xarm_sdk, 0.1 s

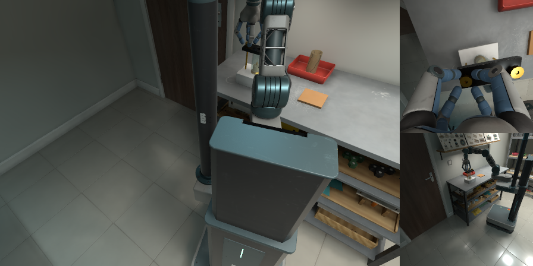R 618 193 1075, 0 0 -100, -95 -31 0, 39, tips 0 -29 157, 29 0 157, 0 29 157, -29 0 157. Base. Camera -452 12 1564, 63 28 -73, 36 -93 -5
arm.set_servo_cartesian([617.7, 193.1, 1074.9, 179.8, 0.2, -71.9])
arm.set_gripper_position(204)
arm.move_thumb(0.0, -28.8, 157.2)
arm.move_index(28.5, 0.0, 157.3)
arm.move_middle(0.0, 28.8, 157.2)
arm.move_ring(-28.8, 0.0, 157.2)
base.move(0.0, 0.0, 0.0)

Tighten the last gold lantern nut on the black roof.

arm.set_servo_cartesian([618.3, 194.6, 1070.1, 179.9, 0.2, -56.8])
arm.set_gripper_position(206)
arm.move_thumb(0.0, -28.7, 157.5)
arm.move_index(28.6, 0.0, 157.3)
arm.move_middle(0.0, 29.1, 157.7)
arm.move_ring(-28.7, 0.0, 157.2)
